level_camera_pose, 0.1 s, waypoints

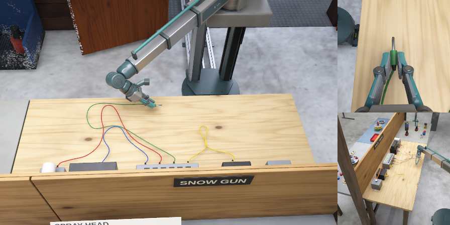R -58 1277 984, 69 72 -1, 8 -10 -99, 12. Base. Camera 1328, 2 81 59, 100 -2 0
R485819496569572499508490401012 B500500500

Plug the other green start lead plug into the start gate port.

R500816489566567465492461408000
